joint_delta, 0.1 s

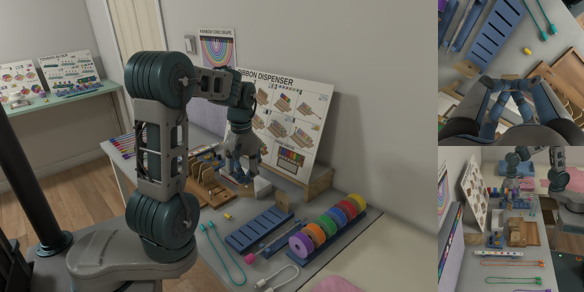R joints 27 -59 6 114 0 59 -65, 488 104 112, 1 0 -100, -12 99 0, 6, tips 0 -13 157, 13 0 157, 0 12 157, -13 0 157. Torso joints 497. Base. Camera 157 -544 605, 33 82 -46, 91 -41 -9

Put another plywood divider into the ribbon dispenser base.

R456451503494498503370494t500507497i490500495m500488494r510500495 B500500500
